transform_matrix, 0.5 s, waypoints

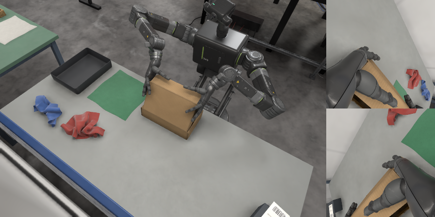R 557 -93 1070, 36 89 -29, 63 -46 -63, 96, tips 20 -13 123, 21 113 121, 4 154 102, -17 146 95, -47 128 77. L 551 64 1069, 44 -85 -29, -58 -51 63, 96, tips 20 13 123, 22 -108 123, 4 -154 101, -18 -147 94, -33 -126 82. Base. Camera 1175 321 1883, -50 -31 -80, -56 83 3
right matrix: 0.687 0.631 0.360 0.557 -0.043 -0.460 0.887 -0.093 0.725 -0.625 -0.288 1.070; gripper: 0.096; thumb: 0.020 -0.013 0.123; index: 0.021 0.113 0.121; middle: 0.004 0.154 0.102; ring: -0.017 0.146 0.095; little: -0.047 0.128 0.077
left matrix: 0.686 -0.577 0.443 0.551 0.116 -0.514 -0.850 0.064 0.718 0.635 -0.286 1.069; gripper: 0.096; thumb: 0.020 0.013 0.123; index: 0.022 -0.108 0.123; middle: 0.004 -0.154 0.101; ring: -0.018 -0.147 0.094; little: -0.033 -0.126 0.082
base: 0.000 0.000 0.000

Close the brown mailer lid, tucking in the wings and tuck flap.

right matrix: 0.665 0.653 0.362 0.534 -0.049 -0.446 0.894 -0.094 0.746 -0.612 -0.264 1.054; thumb: 0.020 -0.012 0.123; index: 0.022 0.110 0.123; middle: 0.005 0.153 0.101; ring: -0.022 0.141 0.102; little: -0.030 0.120 0.089
left matrix: 0.660 -0.604 0.446 0.529 0.114 -0.506 -0.855 0.062 0.742 0.615 -0.265 1.054; index: 0.021 -0.106 0.124; middle: 0.003 -0.154 0.101; ring: -0.017 -0.141 0.101; little: -0.047 -0.127 0.078
